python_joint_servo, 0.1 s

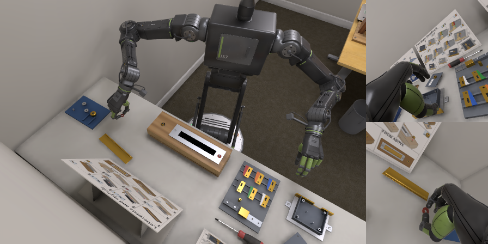R joints -5 77 0 116 44 -71 61, 425 -464 106, 0 -1 -100, 86 -51 0, 4, tips 18 33 107, 18 59 108, 7 44 65, -10 42 58, -21 41 53. L joints 2 59 -4 120 29 -44 33, 513 338 156, 50 -3 -87, -86 8 -50, 60, tips 15 -9 124, 23 -85 126, 6 -85 125, -10 -40 66, -22 -39 59. Torso joints 467. Base. Camera 984 -46 1007, -55 -11 -83, -24 97 3
right.servo_j([-0.095, 1.351, -0.003, 2.020, 0.766, -1.234, 1.062])
right.gripper.move(0.004)
right.move_thumb(0.018, 0.033, 0.107)
right.move_index(0.018, 0.059, 0.108)
right.move_middle(0.007, 0.044, 0.065)
right.move_ring(-0.010, 0.042, 0.058)
right.move_little(-0.021, 0.041, 0.053)
left.servo_j([0.041, 1.023, -0.067, 2.102, 0.514, -0.767, 0.583])
left.gripper.move(0.060)
left.move_thumb(0.015, -0.009, 0.124)
left.move_index(0.023, -0.085, 0.126)
left.move_middle(0.006, -0.085, 0.125)
left.move_ring(-0.010, -0.040, 0.066)
left.move_little(-0.022, -0.039, 0.059)
torso.move(0.467)
base.move(0.000, 0.000, 0.000)

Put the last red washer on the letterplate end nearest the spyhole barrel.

right.servo_j([0.101, 1.268, -0.165, 2.128, 0.717, -1.356, 1.067])
right.gripper.move(0.000)
right.move_thumb(0.019, 0.037, 0.104)
right.move_index(0.019, 0.056, 0.106)
right.move_middle(0.007, 0.044, 0.066)
right.move_little(-0.021, 0.042, 0.053)
left.servo_j([0.040, 1.024, -0.067, 2.102, 0.514, -0.767, 0.583])
left.move_thumb(0.015, -0.010, 0.124)
left.move_ring(-0.010, -0.040, 0.065)
left.move_little(-0.021, -0.039, 0.059)
